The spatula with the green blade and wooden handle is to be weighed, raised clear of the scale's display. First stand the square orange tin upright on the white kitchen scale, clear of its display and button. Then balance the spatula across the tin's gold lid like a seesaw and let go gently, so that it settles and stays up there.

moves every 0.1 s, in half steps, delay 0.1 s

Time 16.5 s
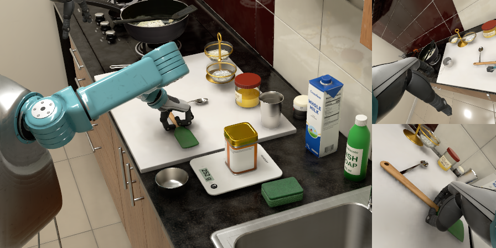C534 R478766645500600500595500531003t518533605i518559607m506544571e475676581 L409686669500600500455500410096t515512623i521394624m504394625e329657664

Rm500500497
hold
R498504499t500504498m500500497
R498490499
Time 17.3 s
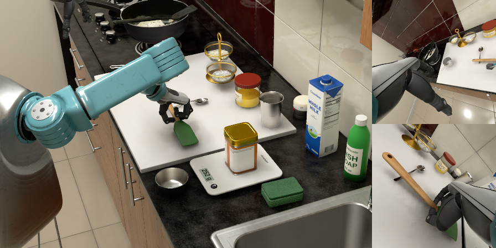C534 R478757645500600500595500531003t518534606i519559607m507544564e475672579 L409686669500600500455500410096t515512623i521394624m504394625e329657664

R506408494
R514412486
R518414479
R526422469
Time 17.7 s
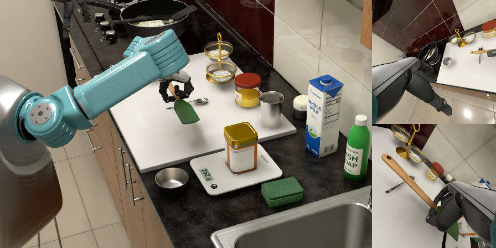C534 R481735642500600500595500531003t518534606i519559607m506545563e476661568 L409686669500600500455500410096t515512623i521394624m504394625e329657664

R536428460
R547438445500502500500e514502420
R558448432e517520411
R566464424
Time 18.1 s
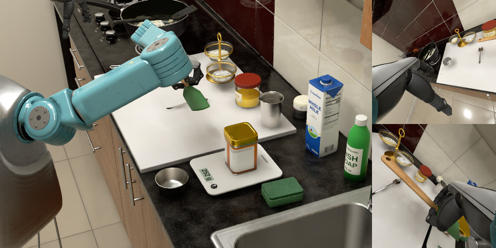C534 R489723633500600501595500531003t518534606i519559607m506545563e477660556 L409686669500600500455500410096t515512623i521394624m504394625e329657664

R569478419
R572490417
R575496416
R573500416498502499500
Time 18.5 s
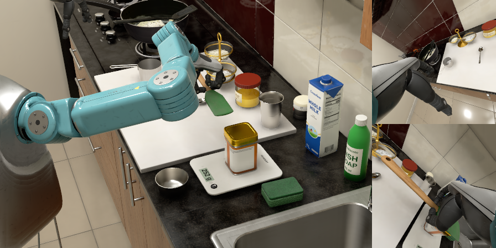C534 R504719615500600501595500531003t518534606i519559607m506545563e480669536 L409686669500600500455500410096t515512623i521394624m504394625e329657664

R569506419
R559526430
R545546446
R526550469
